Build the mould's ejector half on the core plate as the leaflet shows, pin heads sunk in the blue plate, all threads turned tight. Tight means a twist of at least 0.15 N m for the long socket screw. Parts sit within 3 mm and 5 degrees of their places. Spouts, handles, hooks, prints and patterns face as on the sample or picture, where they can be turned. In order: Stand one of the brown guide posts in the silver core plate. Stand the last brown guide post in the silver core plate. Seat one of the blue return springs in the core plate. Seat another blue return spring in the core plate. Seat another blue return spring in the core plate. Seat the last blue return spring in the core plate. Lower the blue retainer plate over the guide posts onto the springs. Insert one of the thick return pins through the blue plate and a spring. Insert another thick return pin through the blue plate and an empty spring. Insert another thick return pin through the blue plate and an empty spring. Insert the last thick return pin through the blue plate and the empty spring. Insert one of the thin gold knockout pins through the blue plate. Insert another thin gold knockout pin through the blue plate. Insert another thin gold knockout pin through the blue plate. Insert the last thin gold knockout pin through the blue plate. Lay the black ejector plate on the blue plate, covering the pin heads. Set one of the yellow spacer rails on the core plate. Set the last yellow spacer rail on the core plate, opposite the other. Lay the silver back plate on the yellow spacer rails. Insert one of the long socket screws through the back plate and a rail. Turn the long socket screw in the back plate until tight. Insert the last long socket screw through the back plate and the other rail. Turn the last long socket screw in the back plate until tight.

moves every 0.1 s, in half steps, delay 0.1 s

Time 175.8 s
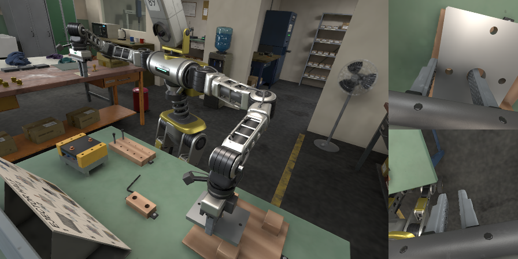C529 R362579513500600500418500558017e374555578 L519625343501600500551500586048e559557402

L419480562
L419480562
L417482561
L417482561
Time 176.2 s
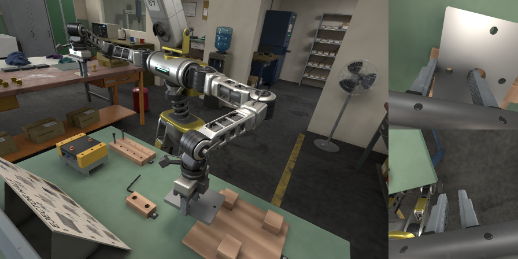C529 R362579513500600500418500558017e374555578 L502623355501600500551500586048e556557400

L419482562
Re501500498 L419480562e464490477
L420480560e457490474
L418480559e450490475
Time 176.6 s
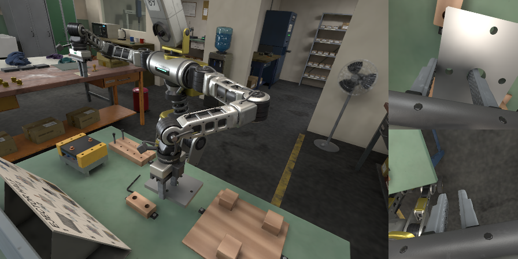C529 R362579513500600500418500558017e374555578 L484622368500600500551500586048e549556395

Re504498502 L420482560504500497500e444492474
L419480562e440492476
L420482560e431492476
L420482560e428490479
